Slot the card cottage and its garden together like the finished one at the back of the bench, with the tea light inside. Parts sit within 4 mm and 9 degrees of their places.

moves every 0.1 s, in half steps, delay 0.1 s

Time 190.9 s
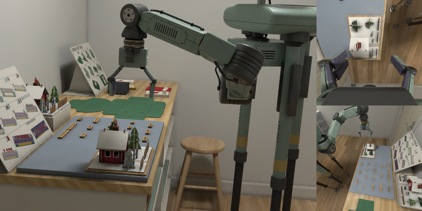C512 R483567592499600501600501494110e562535557

done
